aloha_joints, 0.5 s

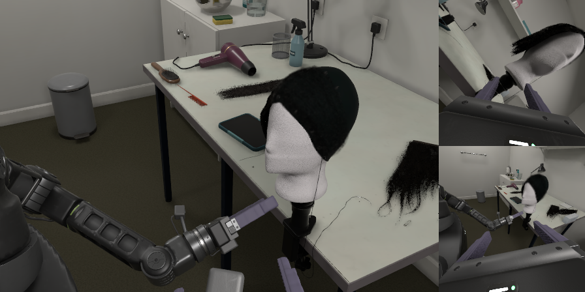R joints 1 -31 -32 143 35 64 48, 329 -187 335, 43 79 -44, 90 -33 29, 110. L joints 78 111 47 113 -74 -63 154, 592 141 105, 97 1 26, -17 -71 68, 66. Torso joints 541. Camera 173 -464 721, 38 75 -54, 89 -45 0
[1.353, 1.943, 0.825, 1.979, -1.299, -1.092, 2.680, 0.60, 0.021, -0.547, -0.563, 2.493, 0.604, 1.114, 0.845, 1.00, 0.541]

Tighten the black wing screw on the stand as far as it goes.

[1.395, 1.949, 0.840, 1.945, -1.350, -0.984, 3.008, 0.15, 0.020, -0.548, -0.563, 2.494, 0.604, 1.114, 0.846, 1.00, 0.541]
